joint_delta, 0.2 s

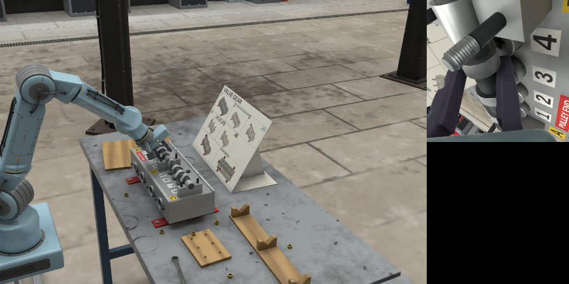R joints 35 15 38 118 -37 19 -67, 570 -19 140, 59 1 -81, -81 0 -59, 31. Torso joints 438. Base. Camera 71 -1447 922, 40 81 -43, 90 -44 1

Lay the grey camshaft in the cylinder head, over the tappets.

R498500499502500499503505 B500500500
